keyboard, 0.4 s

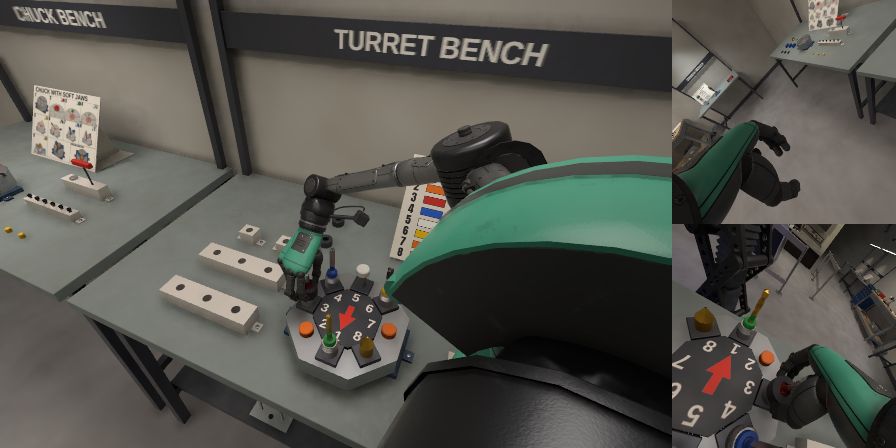R -59 560 481, 5 100 0, -53 3 -85, 34, tips 14 21 124, 24 69 126, 6 71 125, -10 40 60, -21 39 55. L -607 231 -119, 0 100 -1, 79 -1 -62, 43, tips 15 -17 125, 24 -76 125, 6 -76 125, -10 -41 66, -22 -39 59. Base. Head -51 38. Camera 679, 0 62 79, 100 0 0

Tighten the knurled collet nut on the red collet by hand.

R> a1 s1 i1 e43 x15 ring 0 0 -1 little 0 1 -2
